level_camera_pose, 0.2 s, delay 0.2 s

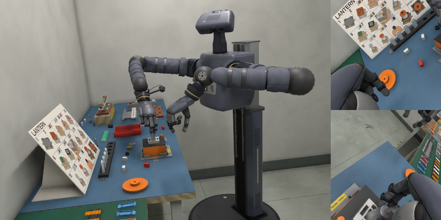R -99 436 1284, -1 100 0, 28 0 -96, 11, tips 13 33 124, 24 59 126, 6 58 125, -10 41 57, -21 40 52. L 18 363 1052, -1 100 0, 100 1 0, 15, tips 15 -26 125, 15 -68 125, 6 -43 74, -10 -40 66, -21 -39 60. Base. Camera 555, -2 26 97, 100 9 0
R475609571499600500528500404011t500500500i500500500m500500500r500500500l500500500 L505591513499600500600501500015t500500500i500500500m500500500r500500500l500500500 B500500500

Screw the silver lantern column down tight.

R475609571499600501479501402000t504517495i498490497m500494498r499503498l500501499 L504591513499600500600501500014i500501500r500500499
